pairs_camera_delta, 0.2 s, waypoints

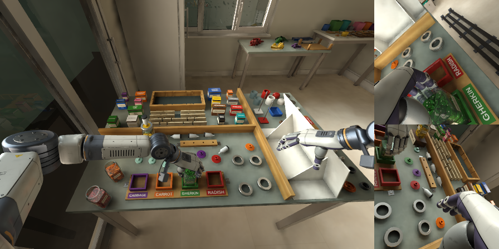R 386 112 524, 0 70 72, -73 -49 47, 96, tips 15 -12 123, 21 106 124, 4 106 125, -13 107 122, -28 104 102. L 12 218 645, 0 70 72, -100 2 -2, 51, tips 15 -14 124, 21 -80 126, 4 -81 126, -12 -78 122, -28 -75 109. Base. Camera 698, 0 -70 -72

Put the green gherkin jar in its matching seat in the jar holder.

R: position x=+0 y=+0 z=+0 thumb thumb_x=+0 thumb_y=+0 thumb_z=+0 ring ring_x=+0 ring_y=+0 ring_z=+0 | L: position x=+0 y=+0 z=+0 rotation rx=+0.0 ry=-0.3 rz=-0.4 grip=+23 thumb thumb_x=+0 thumb_y=+12 thumb_z=+0 index index_x=+0 index_y=-12 index_z=+0 middle middle_x=+0 middle_y=-11 middle_z=+0 ring ring_x=+0 ring_y=-12 ring_z=-1 little little_x=+1 little_y=-14 little_z=+0 | base forward=+0 left=+0 turn_left=+0.0
